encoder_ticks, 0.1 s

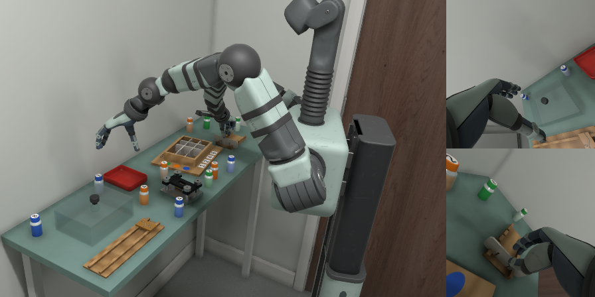R joints 116 11 -42 101 11 -14 81, 336 -602 58, -6 -11 -99, -38 -92 13, 15, tips 12 26 105, 20 53 106, 6 53 105, -8 34 55. L joints 151 -6 33 93 30 -21 8, 561 29 271, 0 0 -100, -100 0 0, 81, tips 13 10 103, 18 -89 104, 3 -89 105, -11 -90 102. Torso joints 749. Base. Camera 157 1059 825, 10 -89 -45, -99 -15 8
3366,2172,1566,3196,2177,1884,2965,15,12,26,105,20,53,106,6,53,105,-8,34,55,3764,1984,2422,3109,2387,1811,2137,81,13,10,103,18,-89,104,3,-89,105,-11,-90,102,749,0,0,2048

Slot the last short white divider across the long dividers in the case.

3351,2169,1574,3198,2183,1901,2974,15,12,25,105,20,52,105,6,52,105,-8,34,55,3763,1984,2422,3107,2387,1810,2137,81,13,10,103,18,-89,104,3,-89,105,-11,-90,102,749,0,0,2048
